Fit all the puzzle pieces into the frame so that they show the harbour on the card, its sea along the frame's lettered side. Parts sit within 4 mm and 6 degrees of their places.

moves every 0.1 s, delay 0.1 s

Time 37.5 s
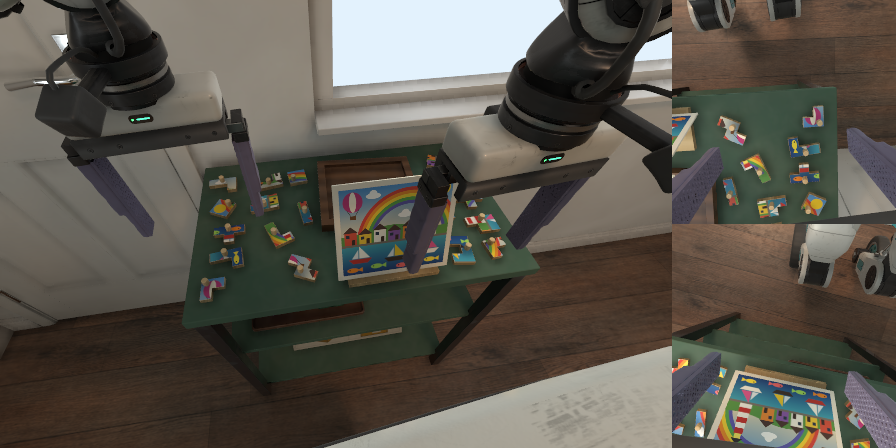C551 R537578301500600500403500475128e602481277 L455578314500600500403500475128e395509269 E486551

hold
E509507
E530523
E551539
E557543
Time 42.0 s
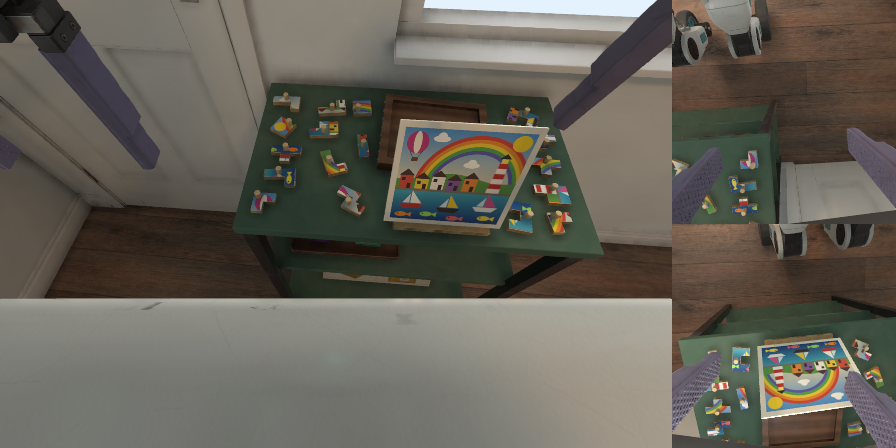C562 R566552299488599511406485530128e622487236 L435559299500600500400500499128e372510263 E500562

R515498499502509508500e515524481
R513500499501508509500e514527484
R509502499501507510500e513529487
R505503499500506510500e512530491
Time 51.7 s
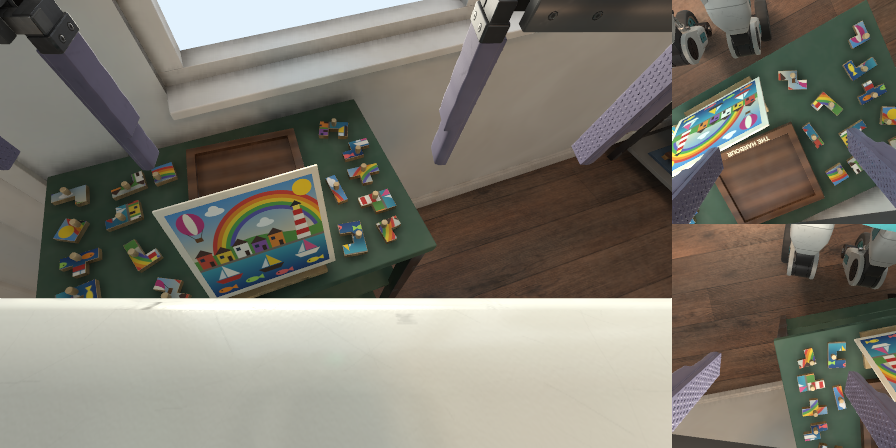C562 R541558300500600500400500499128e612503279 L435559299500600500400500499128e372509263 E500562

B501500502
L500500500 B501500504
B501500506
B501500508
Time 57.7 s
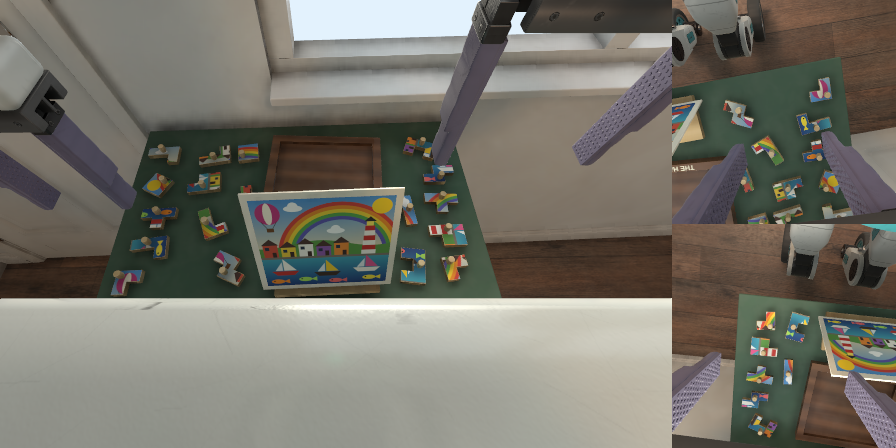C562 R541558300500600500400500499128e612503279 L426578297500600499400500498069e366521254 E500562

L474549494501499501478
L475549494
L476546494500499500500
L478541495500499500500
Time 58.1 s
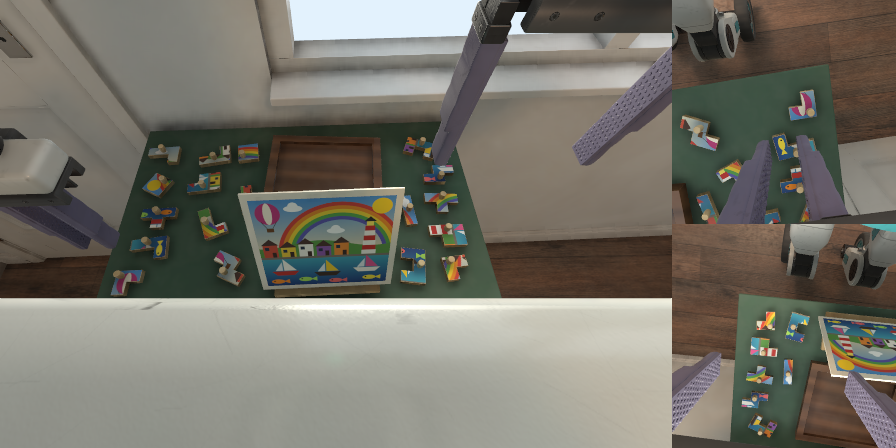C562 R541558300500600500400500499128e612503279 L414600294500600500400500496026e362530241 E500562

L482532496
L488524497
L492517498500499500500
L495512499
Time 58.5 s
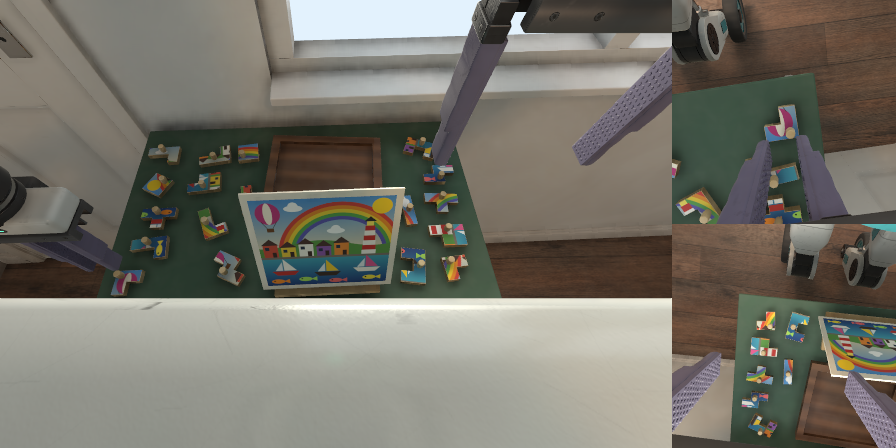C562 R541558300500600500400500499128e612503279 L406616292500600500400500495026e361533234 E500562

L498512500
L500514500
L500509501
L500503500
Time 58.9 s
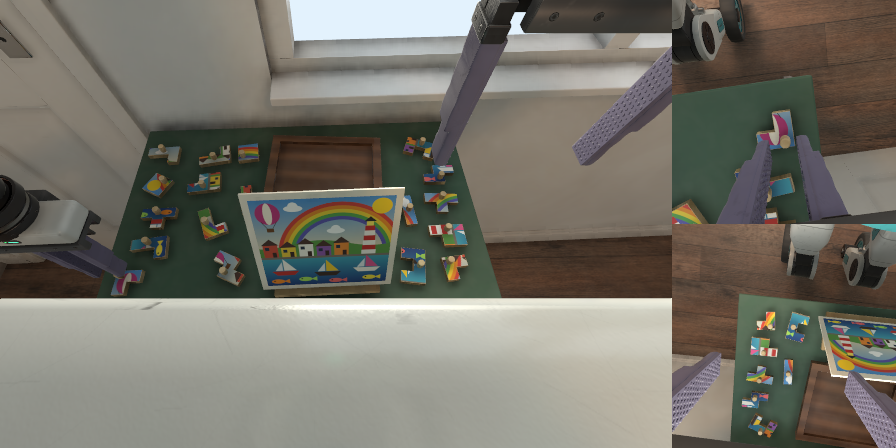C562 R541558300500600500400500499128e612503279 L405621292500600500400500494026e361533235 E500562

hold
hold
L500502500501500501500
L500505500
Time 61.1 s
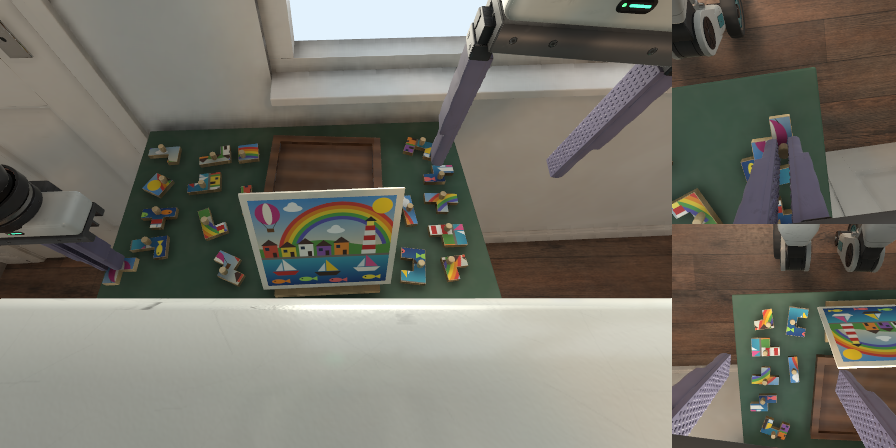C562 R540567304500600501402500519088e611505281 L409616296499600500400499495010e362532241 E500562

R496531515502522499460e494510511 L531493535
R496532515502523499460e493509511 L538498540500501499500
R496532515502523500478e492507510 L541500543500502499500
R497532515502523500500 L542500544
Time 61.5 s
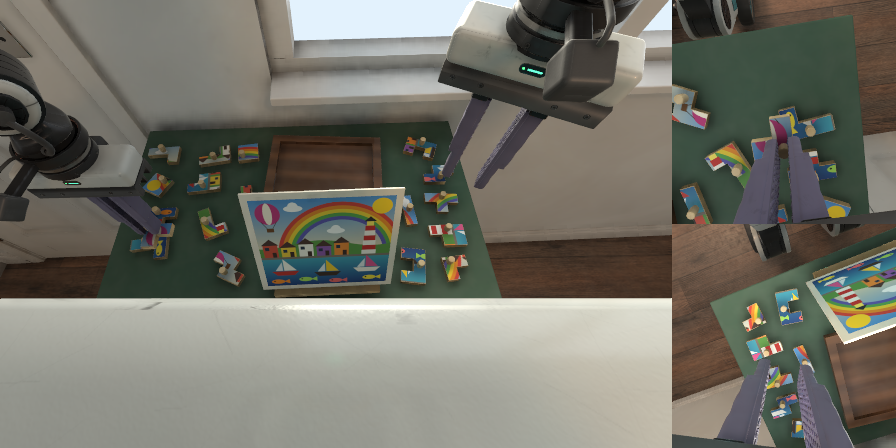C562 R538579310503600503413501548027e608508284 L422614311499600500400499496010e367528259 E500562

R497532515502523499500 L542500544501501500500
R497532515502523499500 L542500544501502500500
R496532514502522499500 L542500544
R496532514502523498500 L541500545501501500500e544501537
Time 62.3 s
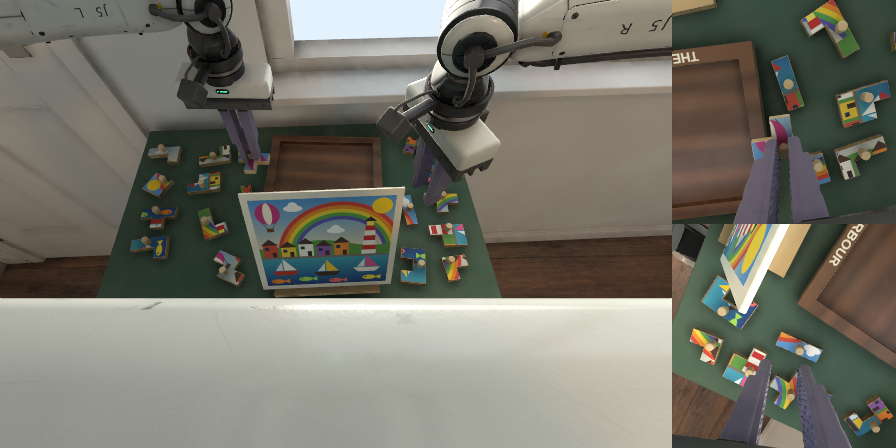C562 R535610323510599503468501595027e595520297 L461614352499600499400499500010e410529301 E500562

R498521509501515499500 L526501530
R498515507501511499500 L519501522
R498510504501507500500 L512505514
R499508502500504500500 L506510509
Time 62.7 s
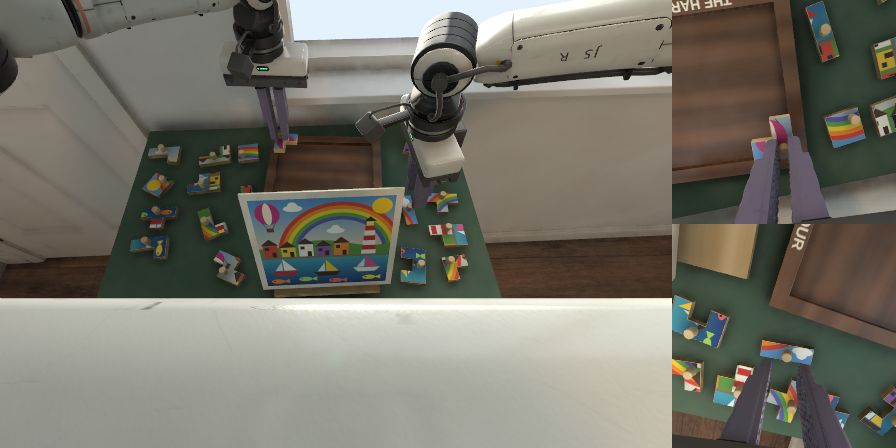C562 R534617326512599501485500599027e592523300 L470615362499600500400499502010e423532305 E500562

R500511501 L502514504
R500514500 L500514501
R500509500 L499509500
hold
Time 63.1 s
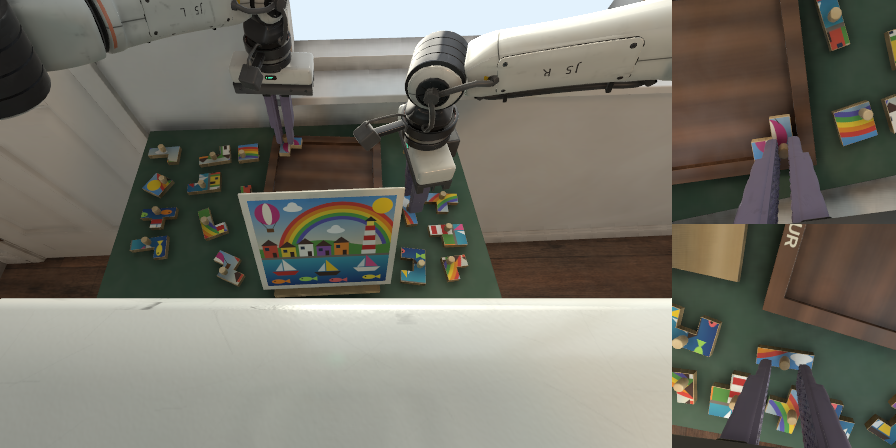C562 R534622327512599501488501599027e591526300 L471620363499600500400499502010e427535306 E500562

R500500500 L500500500
hold
L500499500
L500491500
L500484500
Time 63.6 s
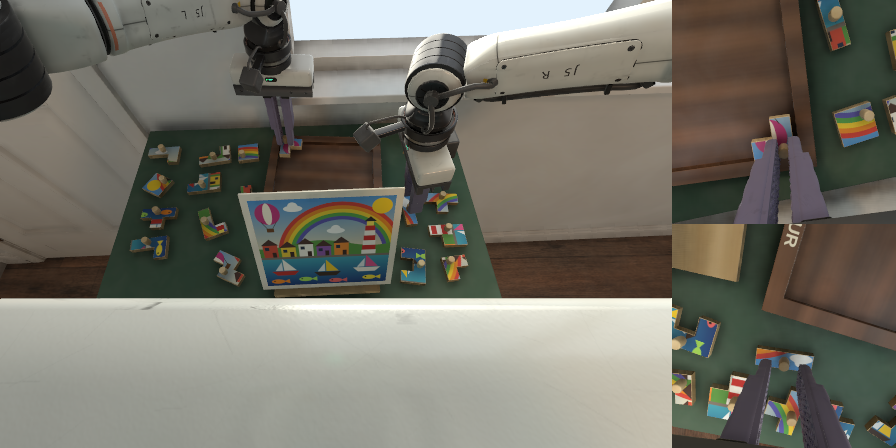C562 R534622327512599501487500599027e591527300 L471619363499600501400499502010e427535306 E500562

L499488501
L498496502
L498501503
L498505502
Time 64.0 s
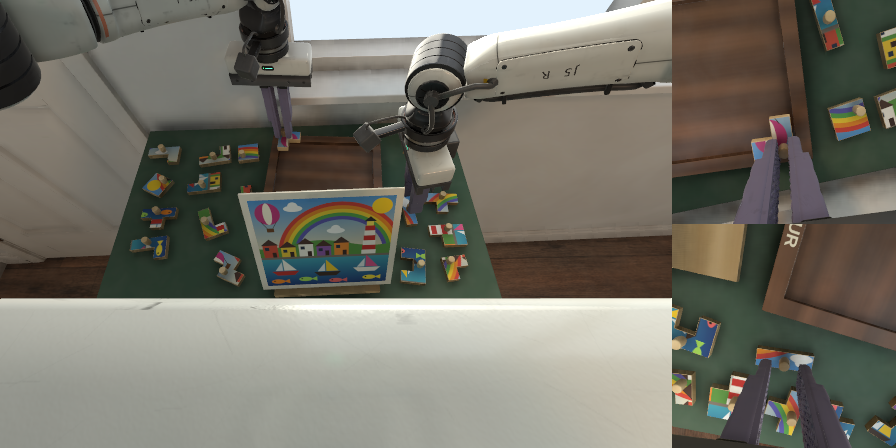C562 R534622327512599501487500599027e591527301 L471616364499600500400499502010e427533306 E500562

L499510501
L500514500
L500510500
hold
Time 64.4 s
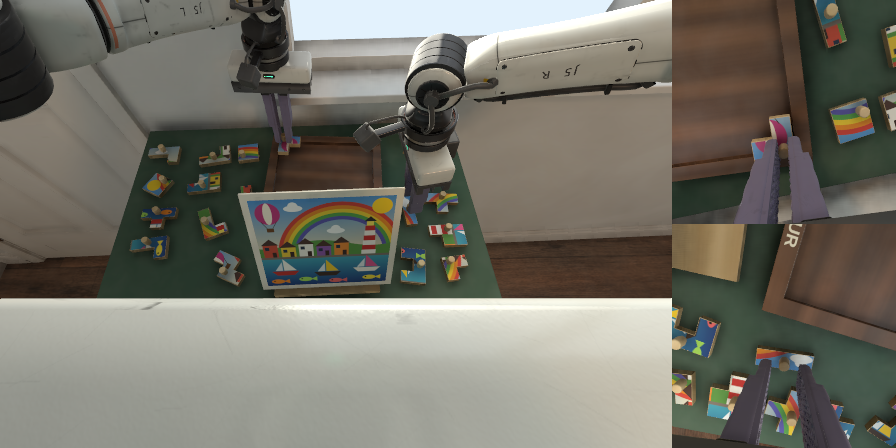C562 R534622327512599501487500599027e591527301 L470621364499600500400499502010e427535306 E500562

hold
hold
R500503500e500498500 L500500499500501500500
R500505499501501500500e497498501 L500501499
R499507500e498502501 L500503500
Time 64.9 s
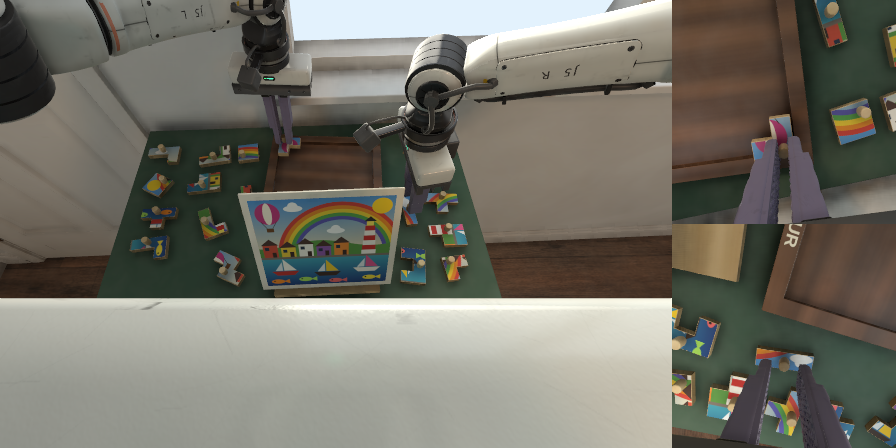C562 R534622327512599501487500599027e590526301 L470621364499600500400499502010e427536306 E500562

R499508500 L500505500
R500508500 L499505501
R500508500500500500473 L498505502
R500505500 L499504502
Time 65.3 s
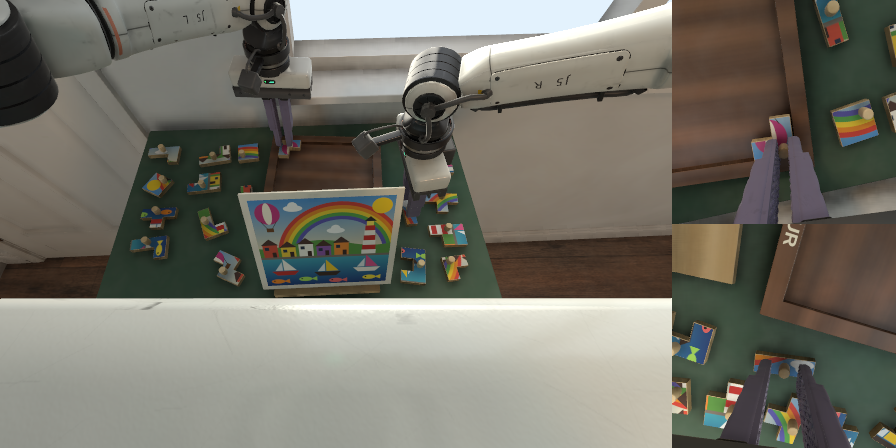C562 R534626327512599502488500599027e590528301 L470622364499600500400499503010e428537306 E500562

R500503500 L500504501500500500510
L500502500500500500508
hold
hold
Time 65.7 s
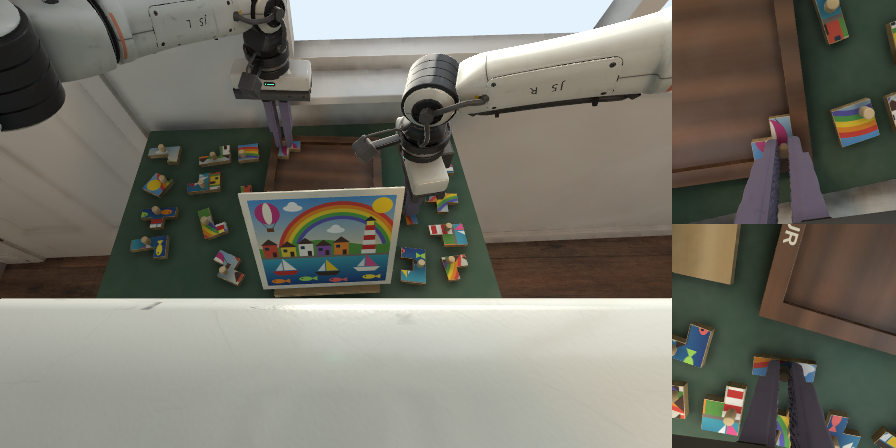C562 R534627327512599502488500599010e589528301 L470624365499600500400499503010e428538306 E500562

hold
hold
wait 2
R500493500 L500491501
R500484500500499500500 L499484500
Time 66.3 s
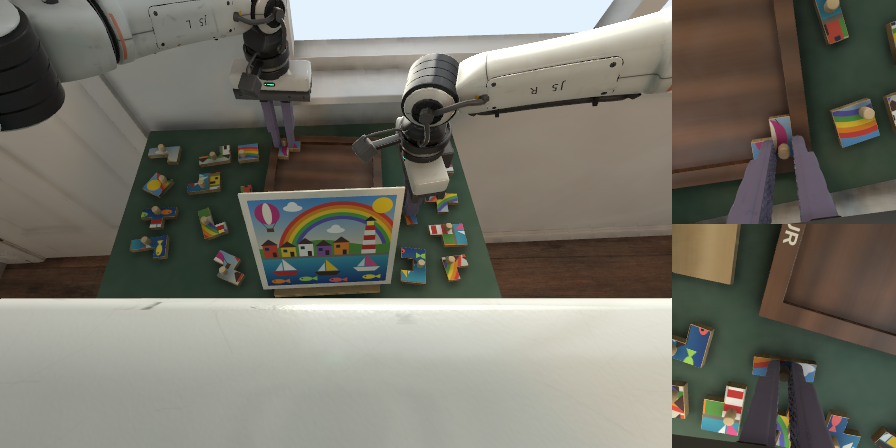C562 R534627327512599502488500599010e589528301 L470624365499600500400499503018e428538306 E500562

R497476503500497500500 L496485496501497500500
R493475506500494500500 L491491491500494500509
R487478511500488500500 L483496484500489499500
R481484516500483500500 L476499477500483499500
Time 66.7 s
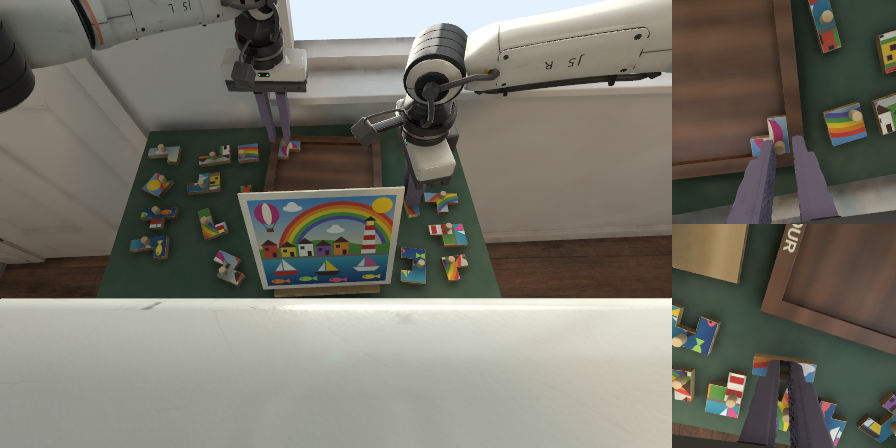C562 R532618328512599503484499599010e590524301 L468618363498600501400498498018e423534305 E500562

R474491521500478500500 L468500469500477500500
R470497525500474500500 L462500463499474500500
R467500527500471500500 L459500461499472500500
R466500527501470500500 L458500459500471500500e453489471
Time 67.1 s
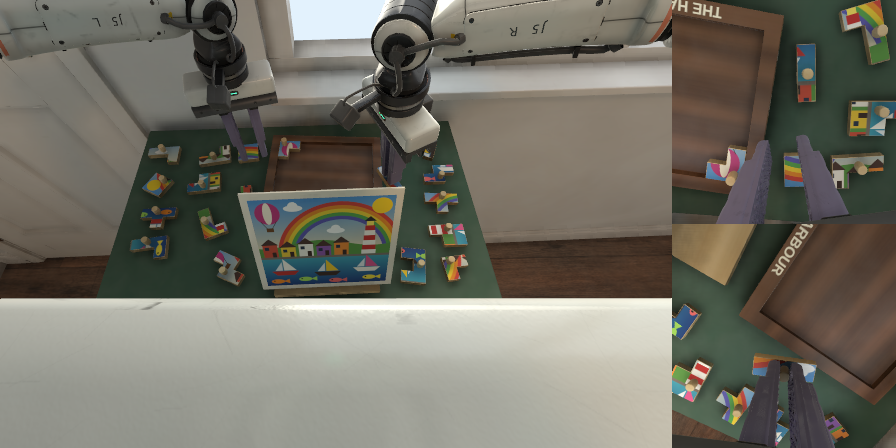C562 R520613338510599506448500585010e576524305 L452618348499600501408499461027e398530295 E500562

R466501527501470500500 L457500459500470500500
R466500528501470501500 L458500459499470499500
R466500528501471501500 L457501459499470500500
R467500528501471500500 L458500459499471500500
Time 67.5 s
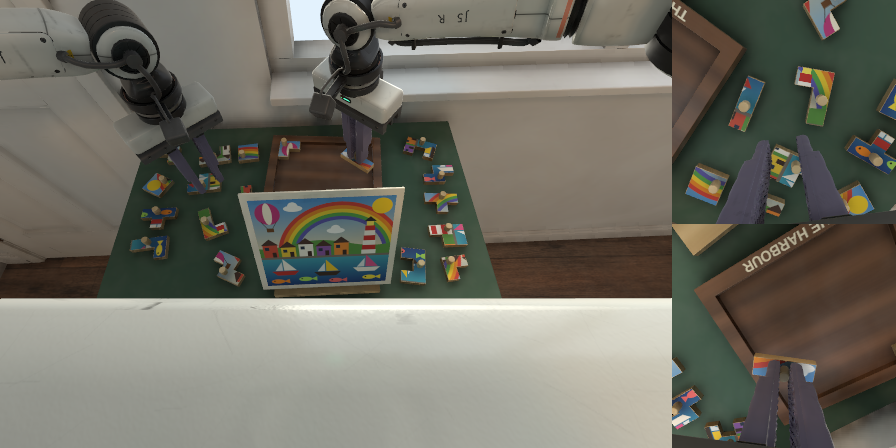C562 R506614349507599509418500558010e565527307 L436618332500600501430501428027e383527283 E500562

R469500525501472500500 L461500462499473500500
R472500523502475500500 L465501466499476500500
R477501518501480501500 L472500473499480500500
R483501514501485501500 L479500480499485500500
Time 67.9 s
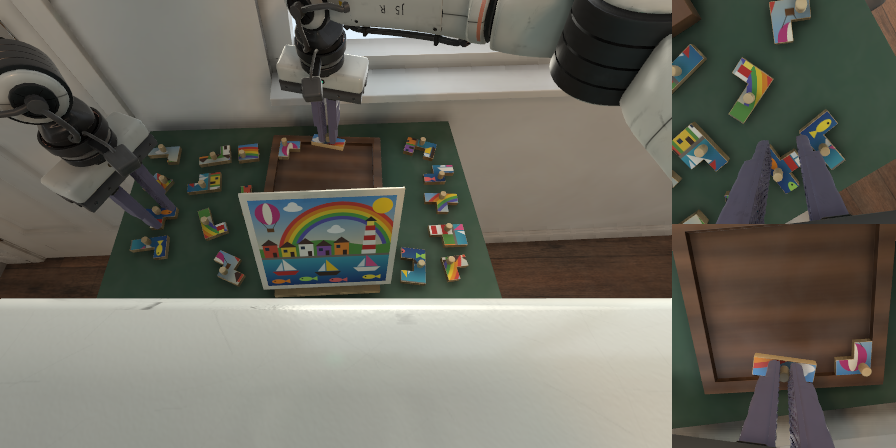C562 R493614360502599512402500520010e549532307 L419618315500600501465501406027e369529263 E500562

R490505509501490500500 L487501487500491501500
R495510505501495500500 L493504493500495501500
R498514503500498500500 L497509497
R499515501 L499513499
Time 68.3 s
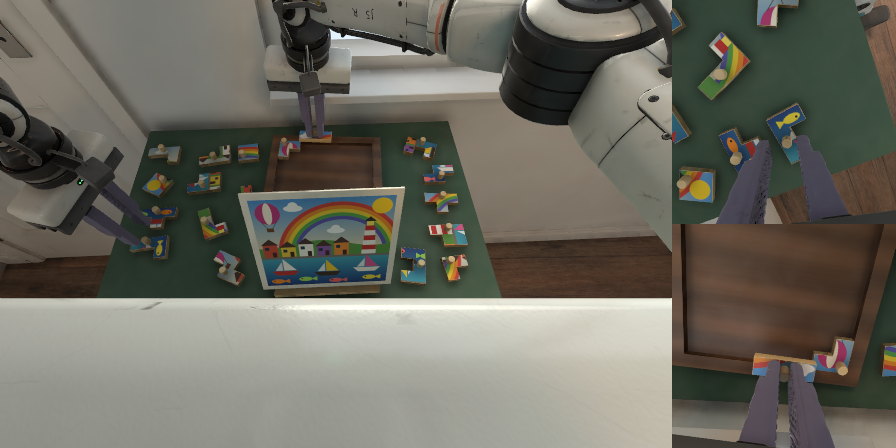C562 R487616364500599513400499504010e542535306 L413619308499600501481501402027e365530254 E500562

R499509500 L499510500
R500503500
R501500500
hold
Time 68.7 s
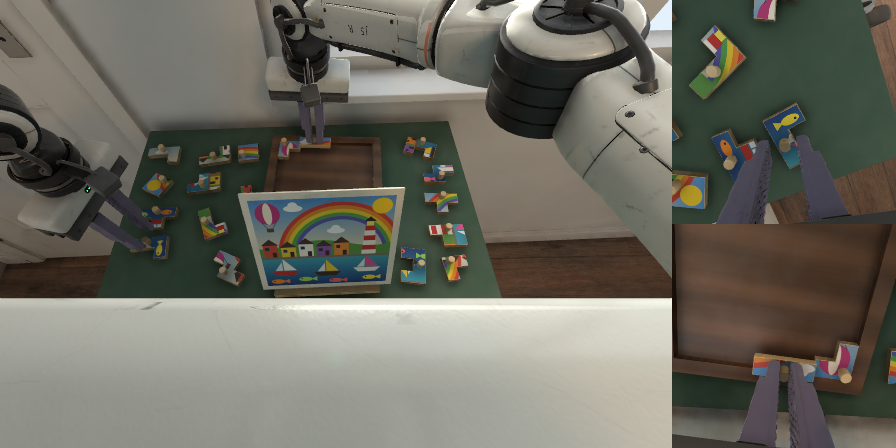C562 R487620364500599512400499503010e540538305 L412622308499600500481500402027e365531255 E500562

hold
R501501499 L500502500
R502502499 L499505500499500499500
R501504499 L498508500
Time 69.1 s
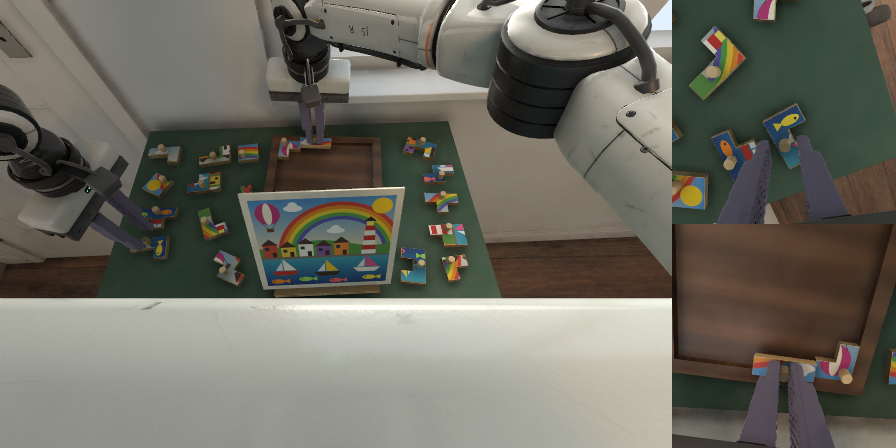C562 R487620364500599512400499503010e541538305 L412623308500600500481500402027e365531255 E500562

R500505500 L499509500
R498505501 L500508500
R498505502 L500507500500500500473
R498504501 L500505500
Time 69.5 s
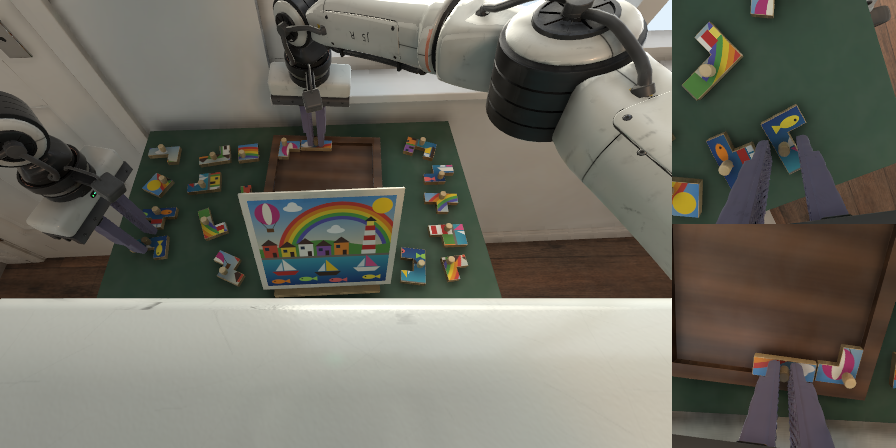C562 R487622364500599512400499503010e540539305 L412626308500600499481500402027e365532256 E500562

R499503501500500500510 L500503500
R500502500500500500508
hold
hold
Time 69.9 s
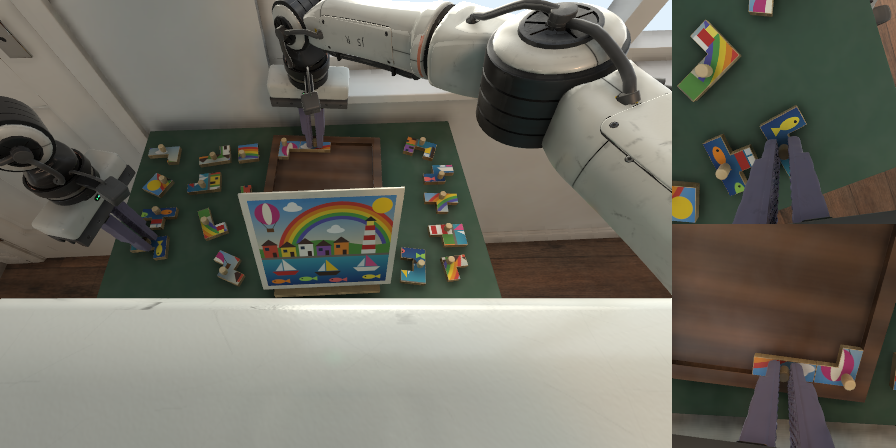C562 R487623364500599512400499503010e539540304 L412628308500600499481499402010e366532256 E500562

hold
hold
hold
hold
R500491501 L500492500
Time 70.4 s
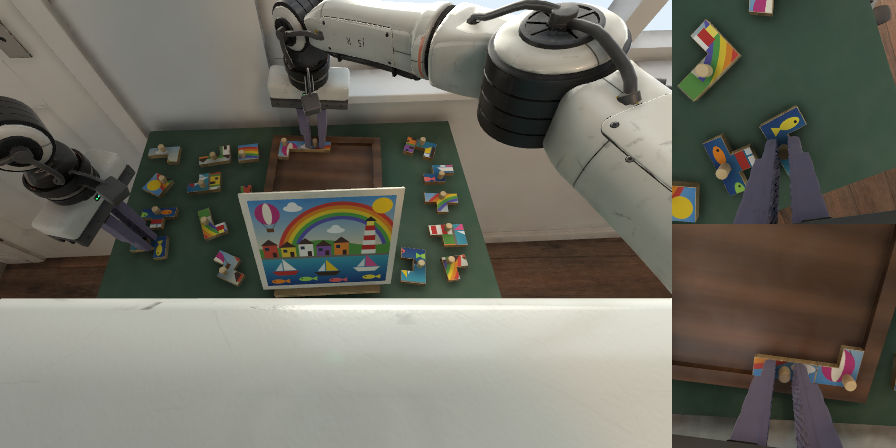C562 R487623364500599512400499503018e539540304 L412628308500600499481499402010e366532256 E500562

R501483500 L501482501
R506485499 L506476501500503500500e500492499
R514492499 L513476502500507500500e503489505
R526497498498499500500 L525480506500512500500e508491519
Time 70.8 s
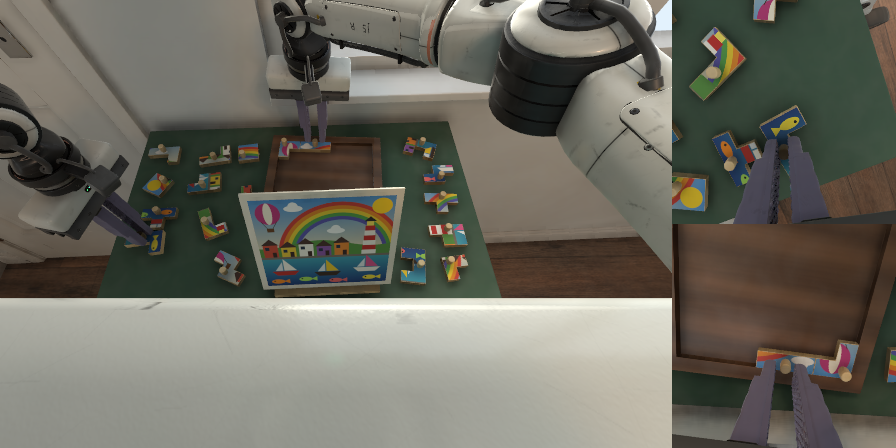C562 R488619364500599512400499503018e542537305 L413622308500600500479500402010e365531255 E500562

R537499496497498500500 L536485508500518501500e513493529
R549498495497498500500 L548492510500524500500e523492542
R558499493496498500500e553491500 L557498512499528500500
R562498494496498500500 L562500513499530500500
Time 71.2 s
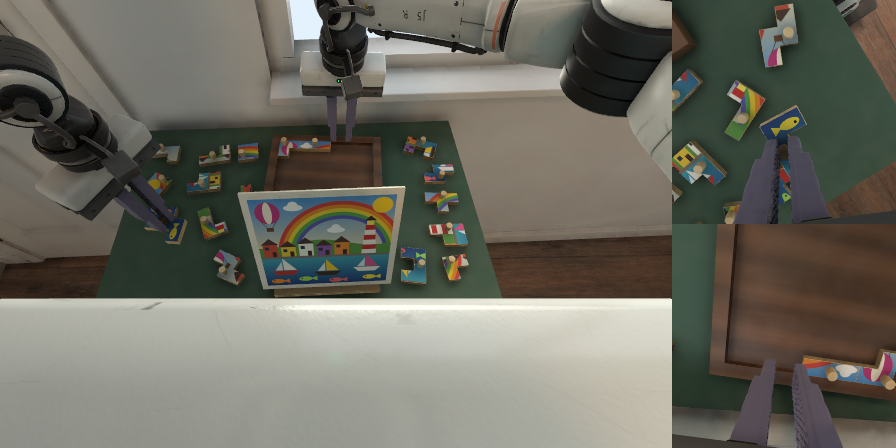C562 R507617362500600509400500501018e565532307 L431614312499600500449499414010e376525274 E500562

R563499493496498500500 L563501513500532499500
R560500493496499499500 L563501514500532499500
R553498494496499499500 L564500514500531499500
R542499495496499500500 L564500514501531499500
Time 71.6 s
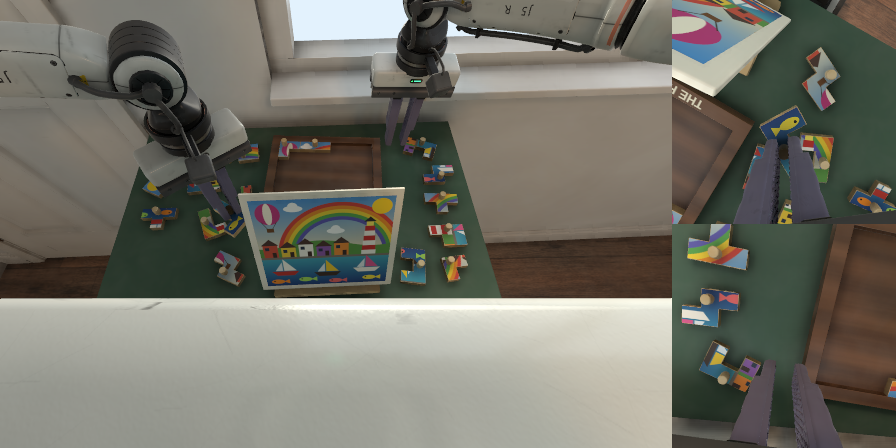C562 R531617360500600504400500499018e581532304 L456615318499600499418498443010e391525290 E500562

R532499497497499500500 L563500514501532499500
R520499498 L563500514500532499500
R511499499 L562500514500531500500
R505500500 L558500513501529500500
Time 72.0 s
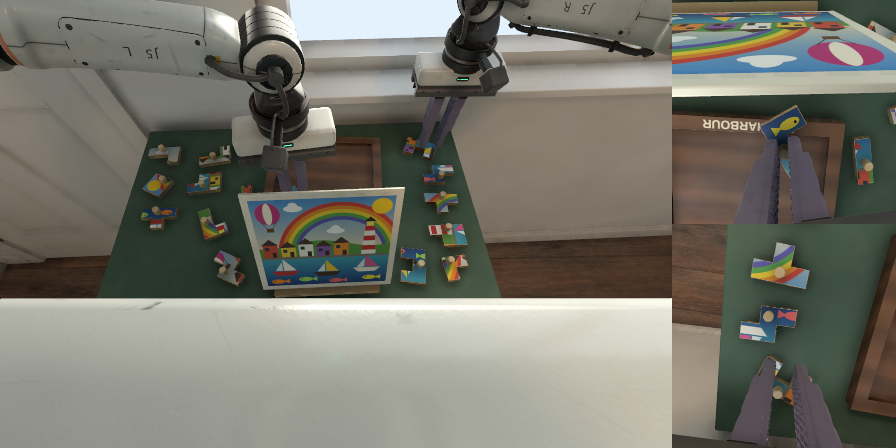C562 R546617358499600500400499497018e591532301 L484615324499600499401499488010e416528303 E500562

L553500512501526499500
L541500510501521499500
L530501507501516499500
L519505505501510499500
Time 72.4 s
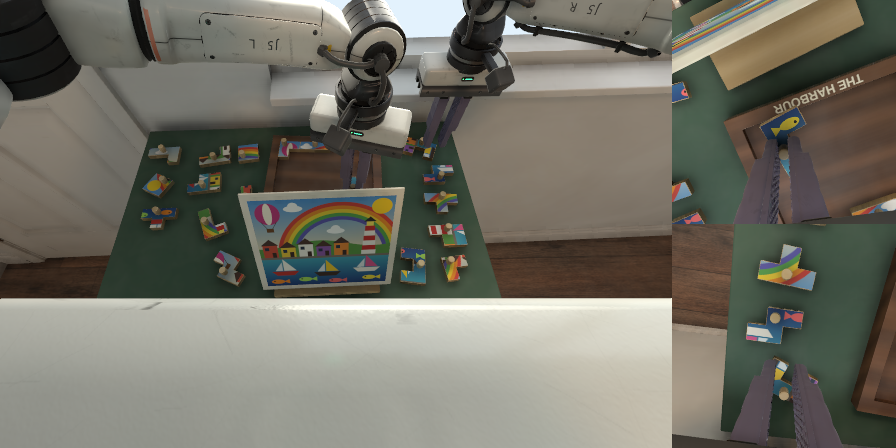C562 R547617358500600500400500497018e591532300 L509615329498600500405499530010e441531307 E500562

L511509503500505500500
L504514502500502500500
L500515501
L500509501
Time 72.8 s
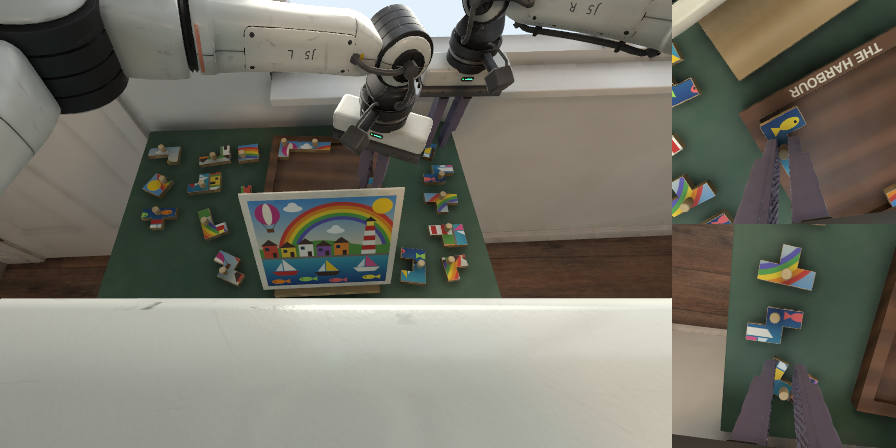C562 R547617358500600500400500497018e591532300 L513619331499600500407499537010e445534306 E500562

hold
L500500500
hold
L499500500
hold
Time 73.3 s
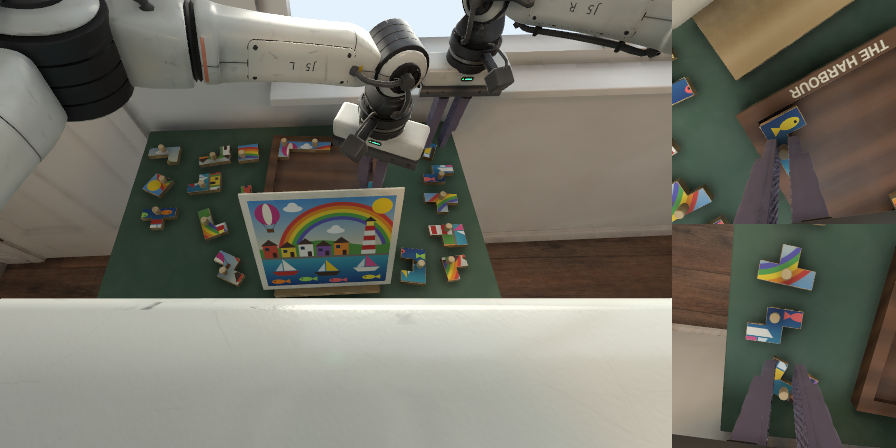C562 R547617358500600500400500497018e591532300 L513621331499600500407499537010e445535306 E500562

L500501499500501500500
L500503499
L500505499
L501505499
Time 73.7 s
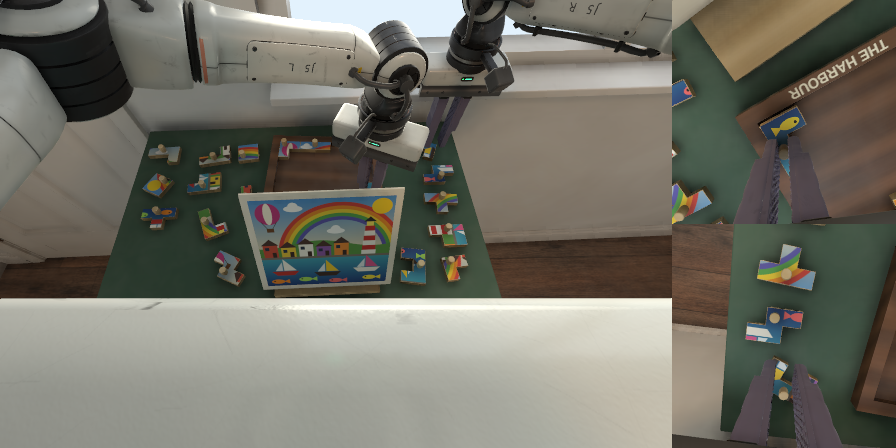C562 R547617358500600500400500497018e591532300 L513622331499600500408499538010e445536306 E500562

L502505498
L501504499
L500503500500500500510
L500502500500500500508
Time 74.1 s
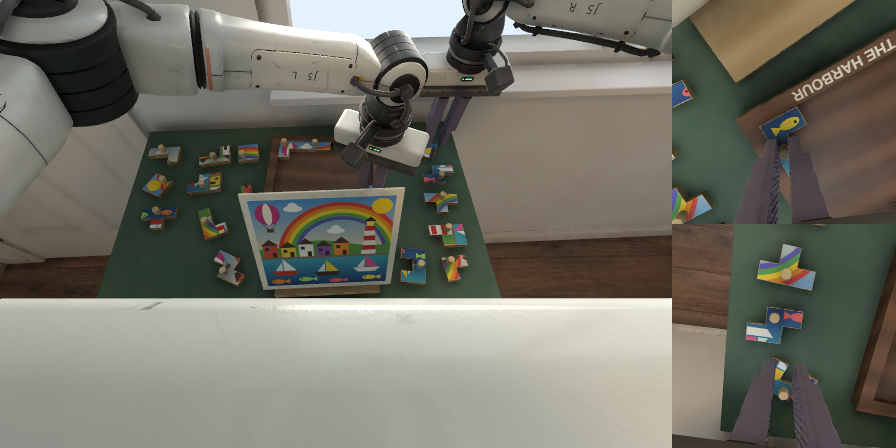C562 R547617358500600500400500497018e591532300 L513624330499600500408499538010e446537306 E500562

hold
hold
hold
hold
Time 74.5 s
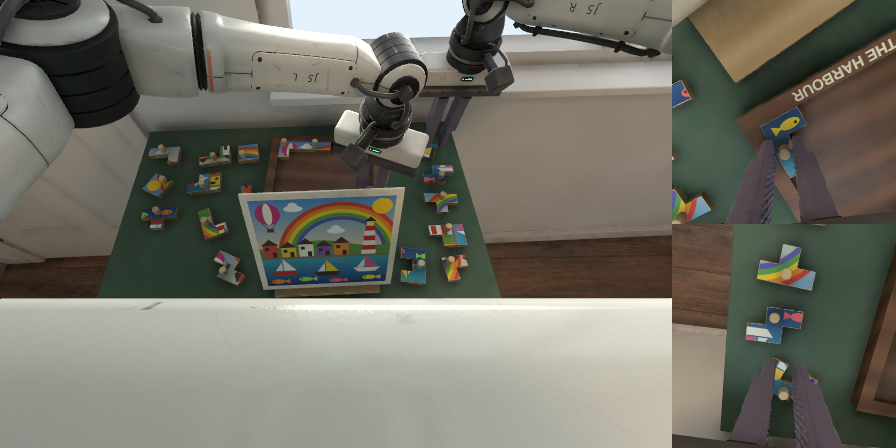C562 R547617358500600500400500497018e591532300 L513624330499600500408499538018e446537306 E500562

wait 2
L500491500
L499484500500499500500
L494485501500497500500
L487491501500494500509
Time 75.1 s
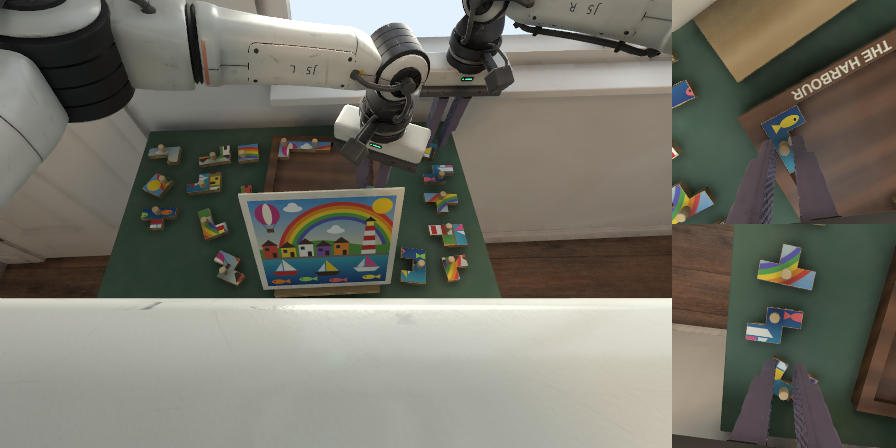C562 R547616358500600500400500497018e591532300 L513620330499600501407499537018e444534306 E500562

L476496502500489500500e478491502
L465499504500484500500
L453500503499477500500
L444500501499471500500
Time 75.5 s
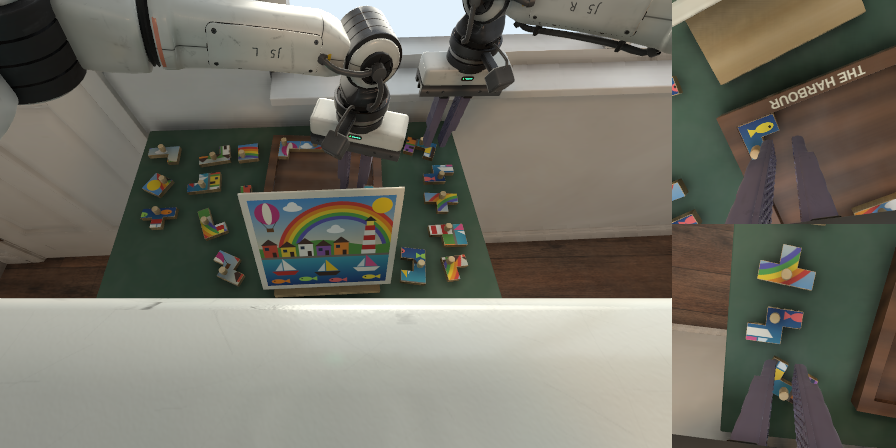C562 R547616358500600500400500497018e591531300 L500618331499600500402499517018e430531306 E500562

L440500497500466500500
L439500491500463500500
L441500483500459500500
L444500475500456500500
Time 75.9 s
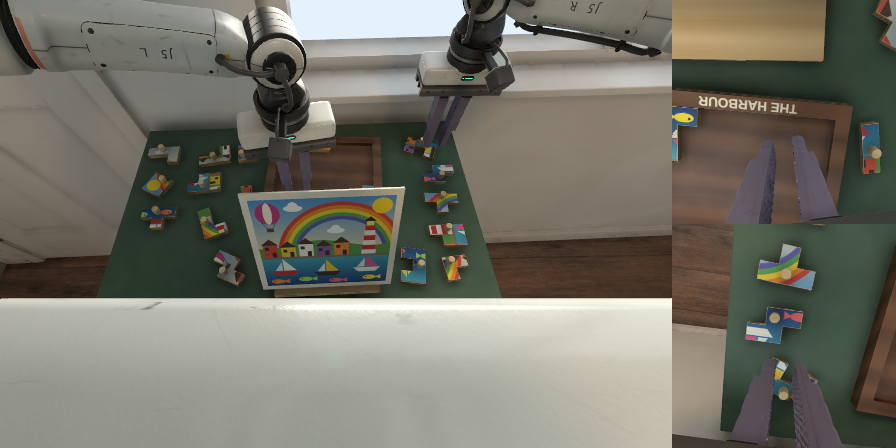C562 R547616358500600500400500497018e592531300 L474618328500600500407500464027e405529299 E500562

L451500465500454500500e452493471
L459500458500454501500
L470500454499457501500
L480500454499462500500
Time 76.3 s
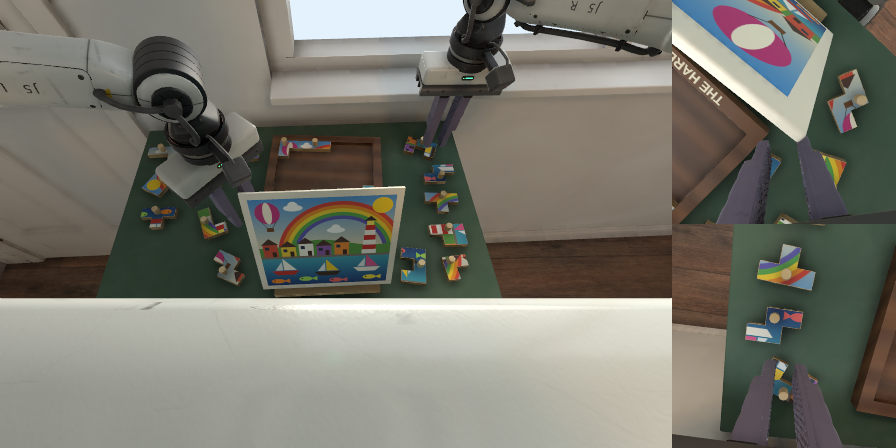C562 R547616358500600500400500497018e592531300 L455618314500600501444501417027e389526289 E500562

L488500461500471500500
L494500470499479501500
L497502481499487501500
L499504489499493500500
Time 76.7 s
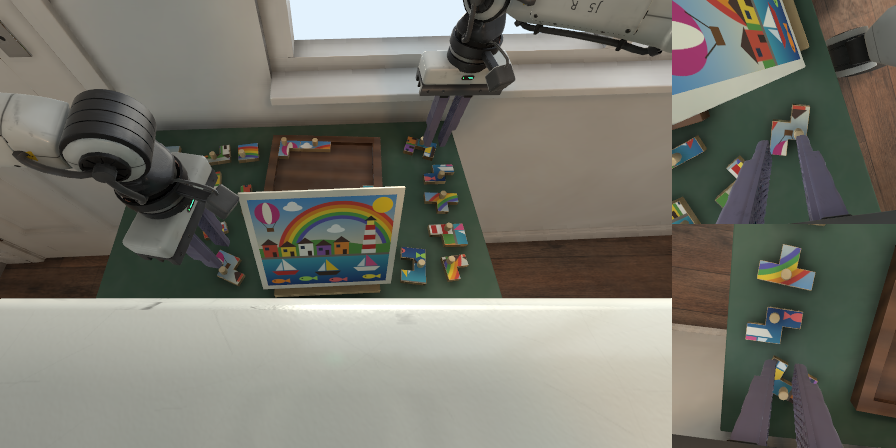C562 R547616359500600500400500497018e592531300 L449618297500600501487501401027e380528280 E500562

L500509495499497500500
L500514499e503503504
L500510500500500500500
hold
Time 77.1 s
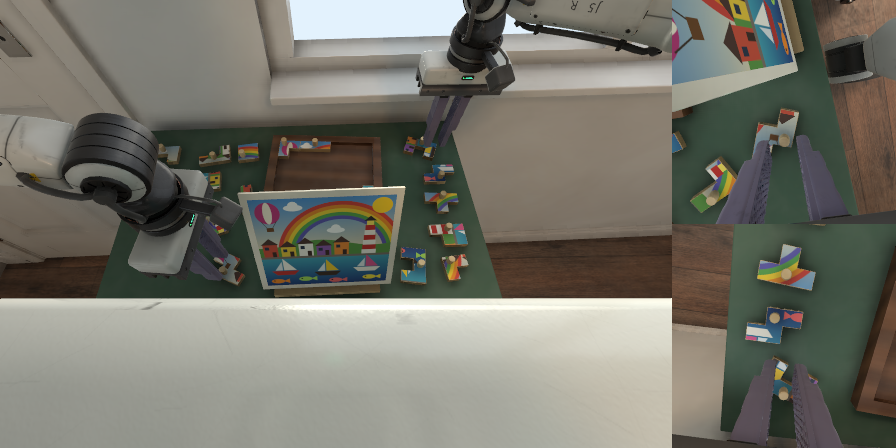C562 R547616358500600500400500497018e592531300 L449622294500600500493500400027e380530280 E500562

hold
hold
L500502500
L501504500
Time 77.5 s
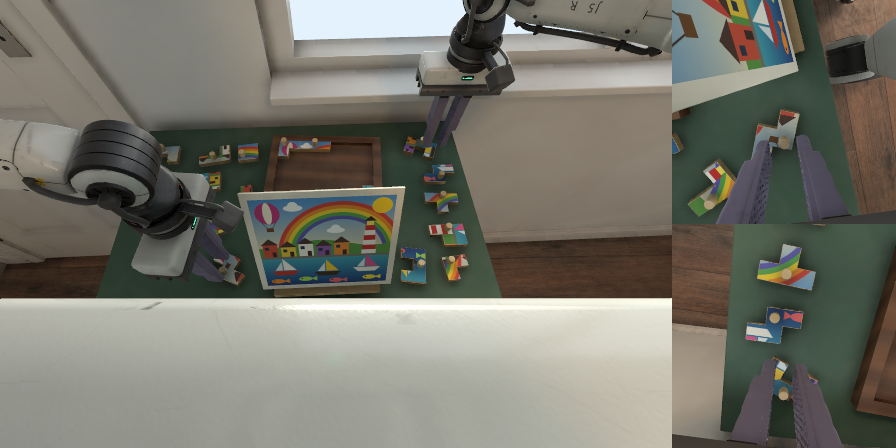C562 R547616358500600500400500497018e591531300 L449623294500600500493500400027e380530280 E500562

L501507499
L501509499
L500508500
L500507500500500500473
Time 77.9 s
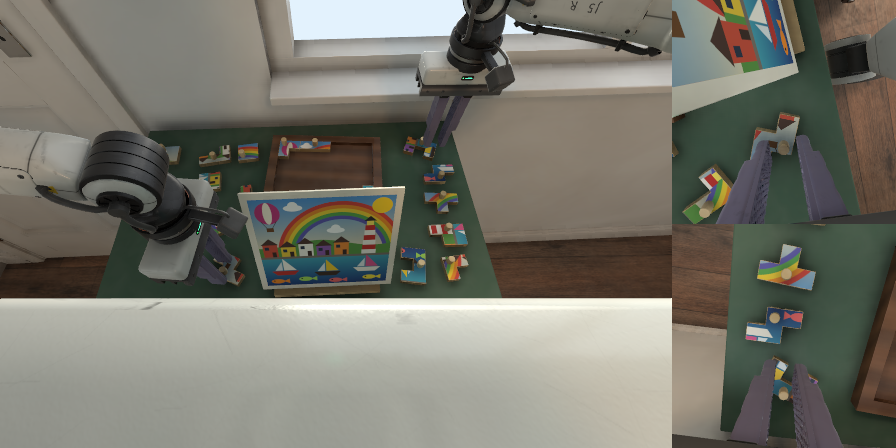C562 R547616358500600500400500497018e591531300 L449626294500600500494500400027e380531281 E500562

L500505500
L500503500
hold
hold
